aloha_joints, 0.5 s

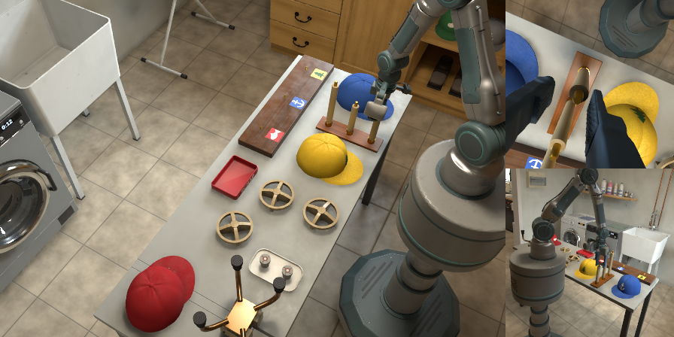R joints 19 32 131 0 17 -38, 406 -131 175, -1 0 -100, -32 95 1, 44. Torso joints 323. Base. Camera -79 1044 1422, 41 -44 -80, -73 -68 0
[0.335, 0.564, 2.283, -0.001, 0.301, -0.666, 0.49, 0.323, 0.000, 0.000, 0.000]

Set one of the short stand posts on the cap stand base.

[0.347, 0.668, 2.269, 0.037, 0.210, -0.714, 0.49, 0.323, 0.000, 0.000, 0.000]
